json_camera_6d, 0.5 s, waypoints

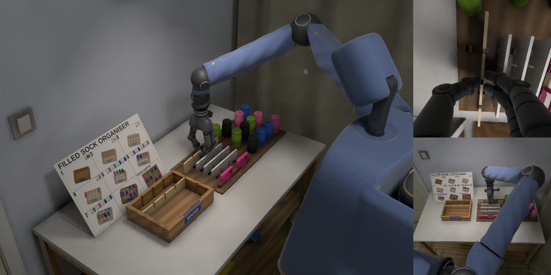R -23 51 1913, 1 83 56, 81 32 -48, 3, tips 0 -14 177, 15 12 178, -15 12 178. Base. Camera 1960, 0 -83 -56
{"arm": {"position": [-0.023, 0.051, 1.913], "rotation": [0.580, -0.456, 0.675, 0.815, 0.318, -0.485], "gripper": 0.003, "thumb": [0.000, -0.014, 0.177], "index": [0.015, 0.012, 0.178], "middle": [-0.015, 0.012, 0.178]}, "base": [0.000, 0.000, 0.000]}

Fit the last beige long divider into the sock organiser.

{"arm": {"position": [-0.025, 0.029, 1.892], "rotation": [0.580, -0.456, 0.675, 0.815, 0.319, -0.485], "gripper": 0.000, "thumb": [0.000, 0.000, 0.170], "index": [0.015, 0.002, 0.173], "middle": [-0.015, 0.002, 0.173]}, "base": [0.000, 0.000, 0.000]}
